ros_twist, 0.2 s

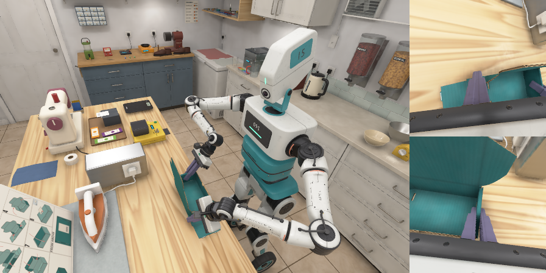R 471 -81 38, 61 1 -79, 2 -100 0, 9. L 529 156 32, 35 -50 -80, 1 -85 53, 0. Base. Camera 704 656 874, -33 -73 -59, -92 38 4

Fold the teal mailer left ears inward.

right_twist: {linear: {x: 0.000, y: 0.000, z: 0.000}, angular: {x: 0.00, y: 0.00, z: 0.00}}
right_gripper: {position: 0.000}
left_twist: {linear: {x: -0.107, y: -0.114, z: -0.013}, angular: {x: 0.71, y: 0.17, z: -0.06}}
left_gripper: {position: 0.000}
cmd_vel: {linear: {x: 0.000, y: 0.000}, angular: {z: 0.00}}
